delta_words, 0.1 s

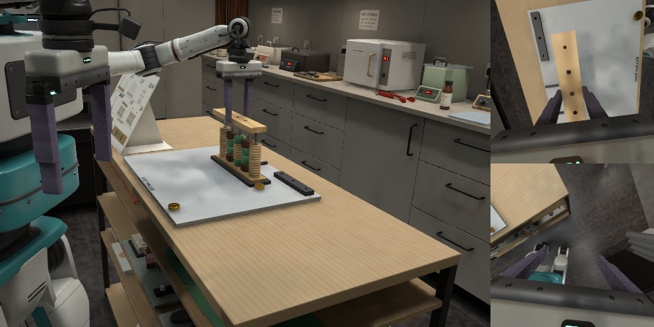R -230 220 607, 0 100 0, -18 0 -98, 128. L -15 307 1328, -1 100 0, -89 -1 -46, 50. Base. Camera 493, 1 32 95, 100 -3 0

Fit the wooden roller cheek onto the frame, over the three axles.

R left 1 L right 7 down 4 away 3 tipaway 0 close 10 B500500500
